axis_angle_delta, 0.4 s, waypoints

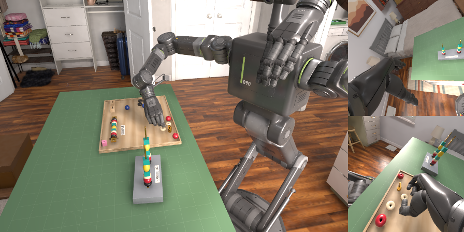R 312 -284 35, -27 15 -95, 49 87 0, 17, tips 17 25 106, 18 69 106, 6 43 73, -10 40 65, -21 39 59. L 362 217 439, 0 0 -100, -100 0 0, 96, tips 15 12 123, 21 -106 124, 4 -106 125, -13 -107 122, -28 -104 102. Base. Camera 887 484 643, -55 -66 -51, -77 64 0

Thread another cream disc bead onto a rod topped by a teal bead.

right position: 0.1 0.1 -0.8; rotation: -0.37 0.65 -0.66 0.2; gripper: 2.1; thumb: 0.0 -0.4 0.1; index: -0.1 0.4 0.1; middle: 0.0 0.0 0.1; ring: 0.0 -0.1 0.1; little: 0.0 0.1 0.1
left position: 0.1 0.0 0.0
base: 0.0 0.0 0.0
